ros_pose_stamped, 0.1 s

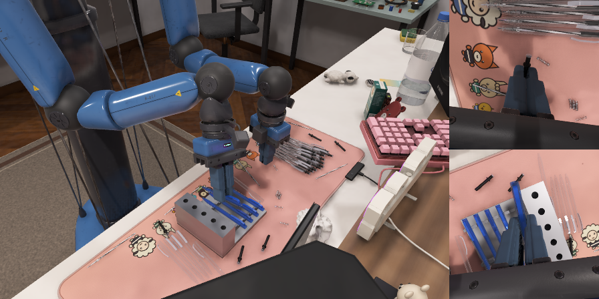R 491 -52 869, 32 -26 -91, -22 -96 19, 9. L 444 179 786, 0 0 -100, 99 -14 0, 4. Base. Camera 792 -404 1375, -50 58 -64, 76 65 1
right_pose: {position: {x: 0.4914, y: -0.0518, z: 0.8692}, orientation: {x: 0.973, y: -0.094, z: 0.177, w: 0.117}}
right_gripper: {position: 0.0094}
left_pose: {position: {x: 0.4445, y: 0.1795, z: 0.7864}, orientation: {x: -0.756, y: -0.655, z: 0.001, w: 0.000}}
left_gripper: {position: 0.0045}
base: {forward: 0.0000, left: 0.0000, turn_left: 0.000}

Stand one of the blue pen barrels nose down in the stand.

right_pose: {position: {x: 0.4985, y: -0.0580, z: 0.8896}, orientation: {x: 0.920, y: -0.160, z: 0.308, w: 0.180}}
right_gripper: {position: 0.0004}
left_pose: {position: {x: 0.4726, y: 0.1762, z: 0.7881}, orientation: {x: -0.831, y: -0.556, z: 0.001, w: 0.000}}
left_gripper: {position: 0.0000}
base: {forward: 0.0001, left: 0.0001, turn_left: 0.000}
